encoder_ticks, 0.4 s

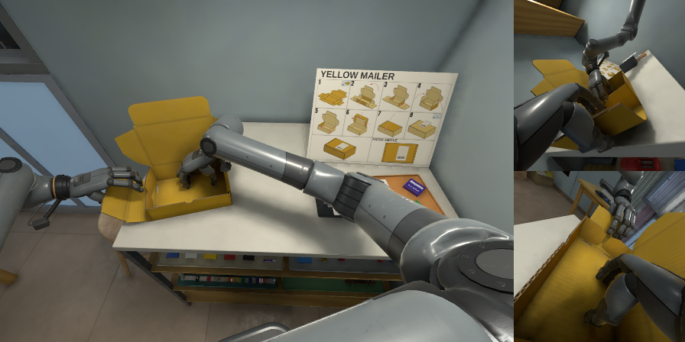R joints 44 25 -47 83 66 -63 -29, 588 26 19, 1 0 -100, 24 97 1, 64, tips 16 6 124, 27 85 125, 6 87 124, -16 86 121. L joints 28 43 -14 71 115 -79 -82, 582 224 49, 7 -53 -85, -12 84 -53, 55, tips 18 -12 124, 27 -82 125, 6 -83 125, -16 -83 121. Torso joints 692. Base. Head -17 50. Camera 118 -21 593, 62 -19 -76, -29 -96 0
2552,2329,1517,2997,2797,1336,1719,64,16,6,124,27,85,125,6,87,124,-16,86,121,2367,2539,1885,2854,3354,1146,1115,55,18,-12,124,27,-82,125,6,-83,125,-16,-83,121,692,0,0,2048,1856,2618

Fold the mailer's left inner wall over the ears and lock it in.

2542,2321,1512,2971,2805,1353,1696,49,17,18,123,27,79,125,6,82,124,-16,86,121,2454,2476,1873,2771,3385,1039,1080,51,19,-16,124,27,-82,125,6,-83,124,-16,-82,121,691,0,0,2048,1857,2617
